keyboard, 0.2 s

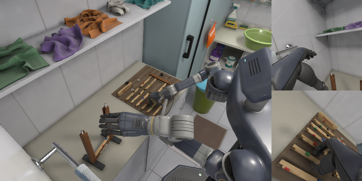R 142 1034 895, 0 100 0, -80 0 60, 26, tips 15 25 124, 24 65 125, 6 67 125, -10 40 66, -21 39 60. L -65 532 380, -55 71 44, 83 52 20, 96, tips 15 12 123, 21 -106 124, 4 -106 125, -13 -107 122, -28 -104 102. Base. Camera 1852, 0 70 71, 100 0 0

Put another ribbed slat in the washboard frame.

R> f8 x7 thumb 0 2 0 index 0 -2 0 middle 0 -3 0
